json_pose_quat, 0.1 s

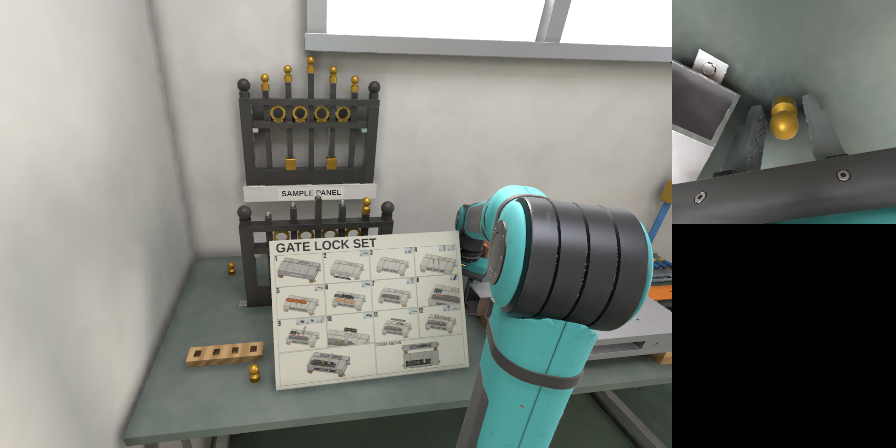R 455 -374 16, 0 0 -100, 91 42 0, 34. Base. Camera -70 323 615, 78 -44 -44, -47 -88 3
{"arm": {"position": [0.455, -0.374, 0.016], "rotation": [0.001, 0.536, 0.844, 0.001], "gripper": 0.034}, "base": [0.000, 0.000, 0.000]}

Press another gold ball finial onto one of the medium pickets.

{"arm": {"position": [0.455, -0.374, 0.014]}}
